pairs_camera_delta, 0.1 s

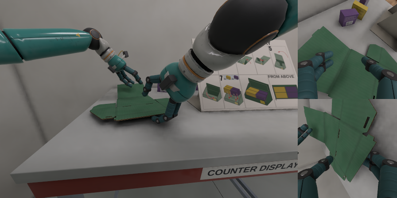R 9 16 304, -48 48 74, 45 85 -26, 67, tips 0 -42 146, 12 42 147, -12 41 146. L -69 -82 493, 61 61 51, 63 2 -78, 66, tips 0 42 146, 12 -41 146, -12 -41 147. Base. Head 7 19. Camera 161, 0 -95 -32

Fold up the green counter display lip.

R: position x=+0 y=+0 z=+0 grip=-1 thumb thumb_x=+0 thumb_y=+0 thumb_z=+0 index index_x=+0 index_y=-1 index_z=-1 middle middle_x=+0 middle_y=+0 middle_z=+0 | L: position x=+4 y=-3 z=-36 rotation rx=+3.8 ry=+5.1 rz=+3.3 grip=+1 thumb thumb_x=+0 thumb_y=+0 thumb_z=+0 index index_x=+0 index_y=-1 index_z=+0 middle middle_x=+0 middle_y=+0 middle_z=+0 | base forward=+0 left=+0 turn_left=+0.0
